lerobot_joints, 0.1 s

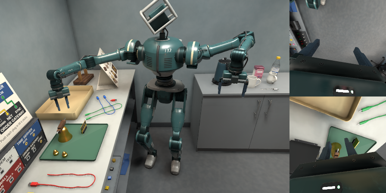R joints 76 58 -67 58 -97 91 130, 540 -497 138, 8 9 -99, -74 68 0, 43. L joints 34 113 -30 119 109 -86 16, 295 454 236, 0 0 -100, 0 100 0, 110. Torso joints 381. Base. Camera 1318 325 750, -82 -30 -49, -32 95 -4
{"right_j1.pos": 75.9, "right_j2.pos": 58.2, "right_j3.pos": -66.6, "right_j4.pos": 57.9, "right_j5.pos": -97.2, "right_j6.pos": 91.2, "right_j7.pos": 130.4, "right_grip.pos": 39, "left_j1.pos": 34.1, "left_j2.pos": 113.2, "left_j3.pos": -30.3, "left_j4.pos": 119.1, "left_j5.pos": 109.5, "left_j6.pos": -85.9, "left_j7.pos": 15.8, "left_grip.pos": 100, "t1.pos": 380.5, "forward.pos": 0.0, "left.pos": 0.0, "turn_left.pos": 0.0}

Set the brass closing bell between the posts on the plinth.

{"right_j1.pos": 78.6, "right_j2.pos": 51.3, "right_j3.pos": -67.8, "right_j4.pos": 51.1, "right_j5.pos": -97.9, "right_j6.pos": 86.7, "right_j7.pos": 142.3, "right_grip.pos": 39, "left_j1.pos": 34.1, "left_j2.pos": 113.2, "left_j3.pos": -30.2, "left_j4.pos": 119.0, "left_j5.pos": 109.5, "left_j6.pos": -86.0, "left_j7.pos": 15.8, "left_grip.pos": 100, "t1.pos": 380.3, "forward.pos": 0.2, "left.pos": 0.1, "turn_left.pos": 0.0}
